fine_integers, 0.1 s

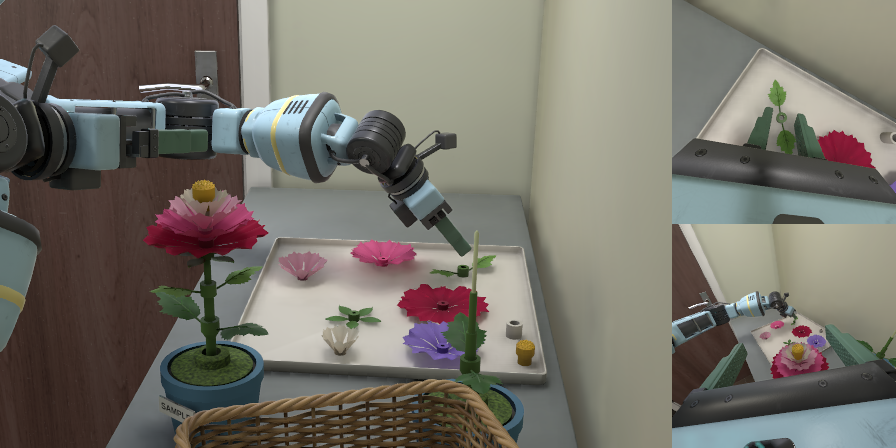R 418 -35 352, 43 88 -21, 90 -42 10, 110. L 713 473 60, 58 21 -78, 34 -94 0, 32. Camera 741 -951 619, -14 93 -35, 99 15 0
41816,-3508,35158,-16886,-11802,-14554,11000,71301,47334,5997,-28241,-4952,-9814,3153

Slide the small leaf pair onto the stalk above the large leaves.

41812,-3504,35149,-16888,-11804,-14552,11000,71450,47353,5768,-28242,-4948,-9818,3153
